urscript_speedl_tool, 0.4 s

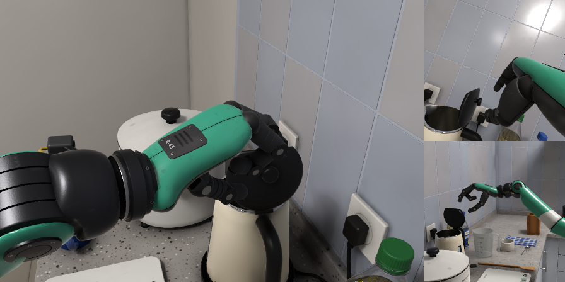R 56 264 388, 56 69 46, 68 -70 23, 31, tips 21 23 153, 22 93 154, 8 54 93. Camera 594, 0 50 87, 100 0 0

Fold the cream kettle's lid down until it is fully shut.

speedl(in_tool([0.032, 0.002, 0.104, 0.00, 0.00, 0.00]), a=5)
rq_move(208)
set_thumb([0.000, 0.017, 0.001])
set_index([0.000, -0.015, 0.001])
set_middle([0.000, 0.000, 0.000])
